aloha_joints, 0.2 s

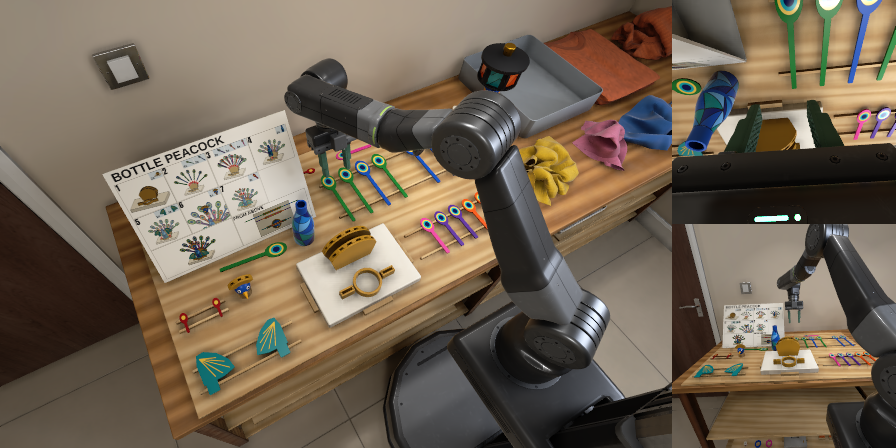R joints -23 51 49 6 94 23, 625 192 174, -25 0 -97, -1 -100 0, 48. Torso joints 377. Base. Camera 62 513 944, 46 -27 -85, -48 -88 2
[-0.400, 0.883, 0.860, 0.098, 1.635, 0.409, 0.44, 0.377, 0.000, 0.000, 0.000]

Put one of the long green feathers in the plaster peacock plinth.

[-0.362, 0.958, 0.807, 0.118, 1.681, 0.362, 0.29, 0.377, 0.000, 0.000, 0.000]
